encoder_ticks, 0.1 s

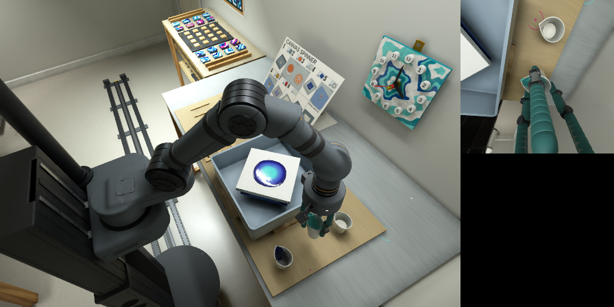R joints 8 25 38 99 -17 48 -103, 547 -249 971, 1 -6 -100, 88 -47 4, 50. Torso joints 828. Base. Camera 233 -469 1737, 20 60 -77, 90 -42 -9
2135,2330,2479,3171,1855,2595,872,50,828,0,0,2048

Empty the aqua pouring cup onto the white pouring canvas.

2170,2321,2549,3136,1906,2577,824,49,828,0,0,2048
